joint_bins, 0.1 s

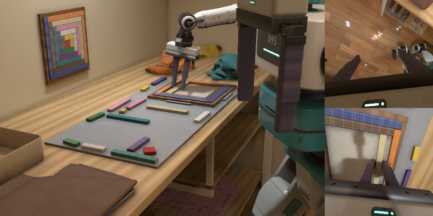R joints 74 116 -82 112 -91 75 -55, 263 -593 35, 12 -9 -99, 78 -61 15, 30. L joints -4 125 21 89 126 -104 11, 369 450 301, 0 0 -100, 0 -100 0, 128. Torso joints 272. Base. Camera 620 998 507, -17 -93 -33, -98 19 -2

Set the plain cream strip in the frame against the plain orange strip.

128 133 126 135 122 120 132 59 128 128 128 128 128 128 128 255 128 128 128 128
